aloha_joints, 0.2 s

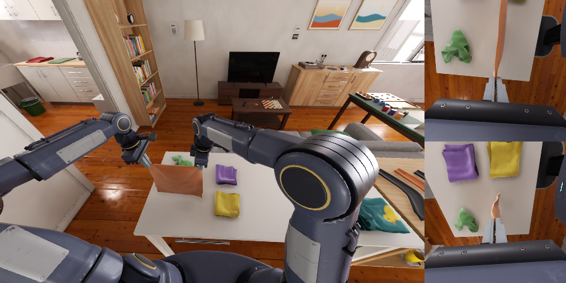R joints -54 37 -21 84 1 65 125, 432 75 1120, 5 14 -99, -100 0 -6, 2. L joints 66 28 80 95 -40 82 -70, 430 303 1120, 5 -14 -99, -100 -1 -5, 3. Torso joints 574. Base. Camera 57 6 1595, 75 4 -66, 5 -100 0
[1.152, 0.484, 1.402, 1.667, -0.702, 1.425, -1.225, 0.02, -0.940, 0.652, -0.363, 1.462, 0.018, 1.140, 2.186, 0.02, 0.574, 0.000, 0.000, 0.000]

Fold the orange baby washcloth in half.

[1.154, 0.483, 1.403, 1.668, -0.702, 1.423, -1.225, 0.00, -0.941, 0.651, -0.363, 1.462, 0.018, 1.139, 2.188, 0.00, 0.574, 0.000, 0.000, 0.000]
